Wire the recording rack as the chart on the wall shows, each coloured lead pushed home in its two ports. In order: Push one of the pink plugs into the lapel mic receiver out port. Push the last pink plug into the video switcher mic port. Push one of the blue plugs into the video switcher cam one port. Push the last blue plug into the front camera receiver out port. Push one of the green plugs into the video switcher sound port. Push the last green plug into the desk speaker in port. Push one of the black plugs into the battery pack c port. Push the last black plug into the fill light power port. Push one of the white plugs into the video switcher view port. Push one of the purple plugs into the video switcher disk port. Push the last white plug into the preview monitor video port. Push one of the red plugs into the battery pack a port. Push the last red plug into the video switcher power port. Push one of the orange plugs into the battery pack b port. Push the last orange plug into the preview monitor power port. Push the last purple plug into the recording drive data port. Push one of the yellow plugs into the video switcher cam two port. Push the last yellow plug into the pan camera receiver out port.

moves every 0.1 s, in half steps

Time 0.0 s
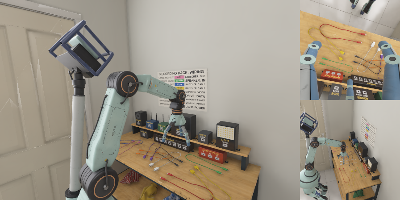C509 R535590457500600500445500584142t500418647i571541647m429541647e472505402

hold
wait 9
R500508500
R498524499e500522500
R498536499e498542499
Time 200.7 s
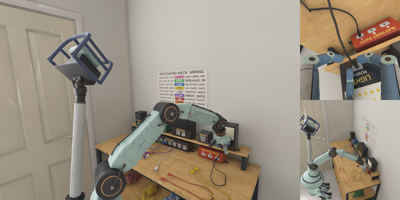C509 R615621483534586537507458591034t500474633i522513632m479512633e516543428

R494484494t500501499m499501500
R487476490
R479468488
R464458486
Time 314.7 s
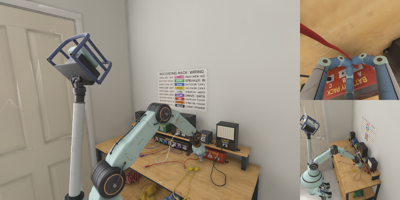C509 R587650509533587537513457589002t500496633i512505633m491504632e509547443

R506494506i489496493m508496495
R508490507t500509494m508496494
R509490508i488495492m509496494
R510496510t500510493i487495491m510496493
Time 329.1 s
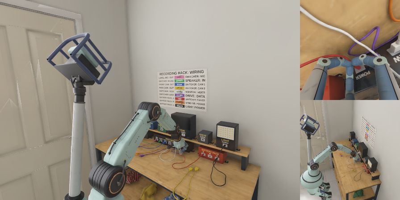C509 R558651536533587536522455587000t500496632i510506632m493503631e496547456

hold
hold
R507492508
R508492509
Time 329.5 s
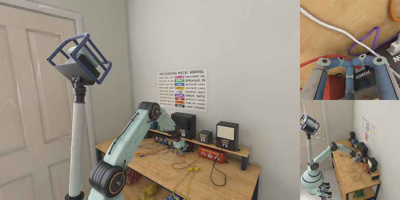C509 R558651536533587536522455587000t500496632i510506632m493503631e496546456

R509492512
R511494513
R512496516
R511498513
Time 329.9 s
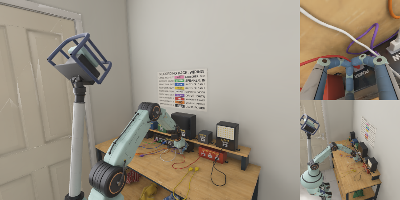C509 R559651537533587536522455587000t500496632i510505632m493503631e496547456

R509496512
hold
hold
R504498505t500511492i485492488m513494489
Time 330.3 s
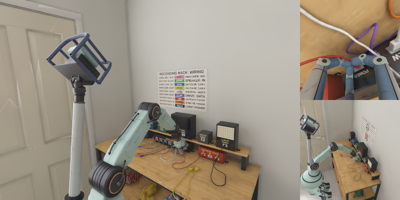C509 R559651537534587537522455587000t500496632i510505632m493503631e496547456

R500498500t500498497i495498494m502500495
R499498497t500485500i507504499m490507500
R498498496t500482503i511507501m486510502
R494498494t500479503i511508501
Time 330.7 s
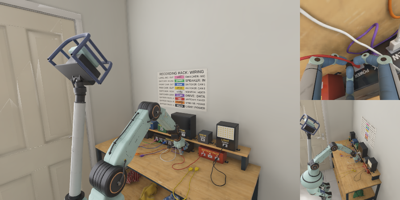C509 R558650537534587537522455586023t500481633i518510632m483510631e496546456

R495496497t500485501
R496492495t500493500i503502501
R494486494t500501499
R489478496t500504500
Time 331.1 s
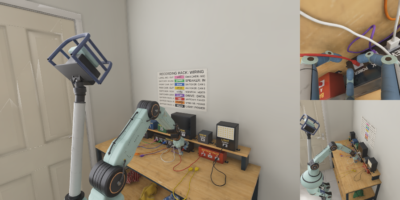C509 R557648535534586537522454586036t500472633i523513633m479513633e495544455

R485470498i499500500
R482464499
R480464498
R487478499
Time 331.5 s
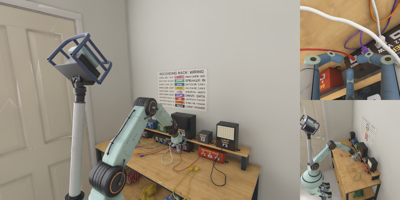C509 R553641535534586537521454586034t500475633i522513633m479513633e491539452

hold
Ri500499500
hold
hold
Rt500505500i495498500m504497500
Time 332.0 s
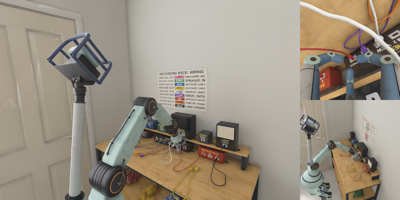C509 R553640535534586537522454586034t500475633i522512633m479513633e491539452

Ri495498500
Rt500505500i495498500m505497500
Rt500504500i495497500m505497500
Ri495497500m505497500
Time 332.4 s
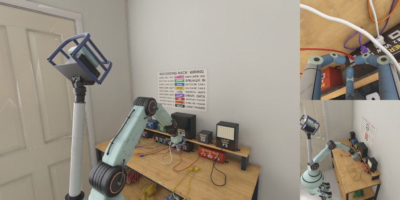C509 R553641535534586537522454586020t500481633i516509633m484509633e491539452

Rt500503500i495497500m505497500
Rt500504500i495497500m505497500
Rt500504500i495497500m505497500
Rt500505500i495497500m505497500
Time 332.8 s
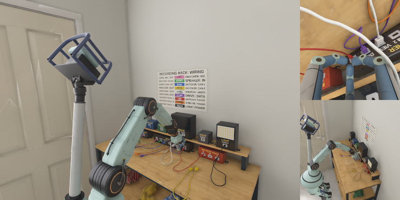C509 R553641535534586537522454586009t500485633i510506633m490506633e491539452

Rt500505500i495497500m505497500
Rt500505499i495497499m505497499
Rt500505499i495497499m505497499
Rt500505500i495497499m506497499
Rt500505500i494497499
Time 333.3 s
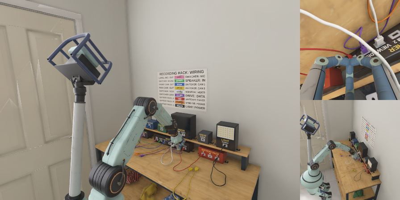C509 R553641535534586537522455586000t500491634i506503635m494503635e491539452

Rt500506499m507497498
R493498492t500507498i494497497
R485496482t500508498
R473494471t500506495i491495493m509496493
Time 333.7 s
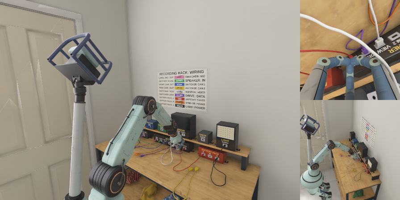C509 R550640533534586537522454586000t500494636i506504636m494504637e490537450

R462490458t500510491i485491487m515491487
R449480441t500515487i479487480m521488480
R435470428t500516487i477487478m523487478
R431458424t500516487
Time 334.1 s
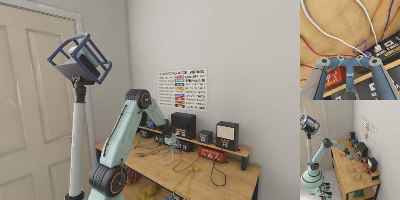C509 R538635519534586538521454586000t500494634i505503635m495503635e483527441

R435452428
R448454443
R464464459t500502498i499499497m501499497
R480480479t500501498
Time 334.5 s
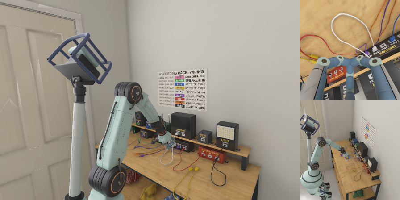C509 R528626508534586538521454586000t500493634i506504635m494504636e473517427

R492494493i499499497
Rt500503497i496497496m504497496
Rt500504497m505496496
R498500503
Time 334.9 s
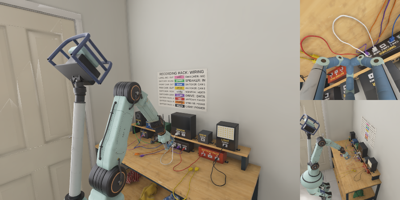C509 R528625508534586537522454586000t500493633i506504634m493504634e472516426

R473500519499488502500t500499499i500499497m500499497
R447500537495472504500t500488501i509504498m491505498
R445500540491458504500t500482501i516508499m485509499
R452500535490446506500t500483501i515508500m485509500
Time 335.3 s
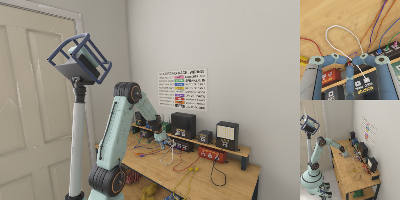C509 R517626515523589539501459591022t500480634i516509632m484509633e472517428

R455498534490436506500t500491499
R454498536486428504500i504503500m496502500
R453500538485420503500t500500499i501501500
R453500538483416502500
